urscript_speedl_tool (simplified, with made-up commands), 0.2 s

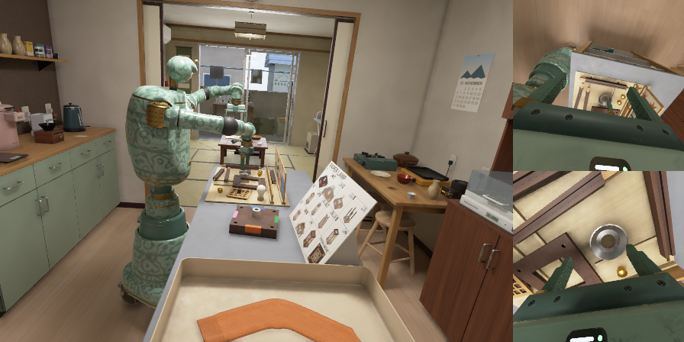R -32 488 1646, -1 100 0, 24 0 97, 95. L -119 283 1894, 0 100 -1, 100 0 1, 110. Base. Camera 1405, 2 30 95, 100 -7 0

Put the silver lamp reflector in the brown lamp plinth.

right: speedl(in_tool([0.000, 0.000, 0.000, 0.00, 0.00, 0.00]), a=5)
right: rq_move(35)
left: speedl(in_tool([0.000, 0.000, 0.000, 0.00, 0.00, 0.00]), a=5)
left: rq_move(0)
set_base([0.030, 0.096, 0.03])
